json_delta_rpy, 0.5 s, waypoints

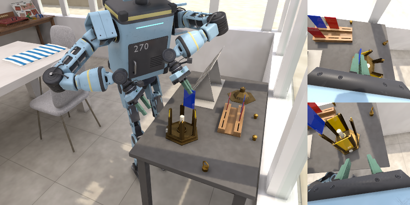R 381 -196 175, 46 36 -81, 62 -79 0, 50. L 444 29 234, 59 24 -77, 38 -93 0, 3. Base. Camera 1179 -611 806, -72 42 -55, 52 85 -4

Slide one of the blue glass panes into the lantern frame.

{"right": {"position": {"x": 0.1, "y": -0.2, "z": -0.1}}, "left": {"position": {"x": -0.2, "y": 0.0, "z": -56.4}, "grip": 0.00}}
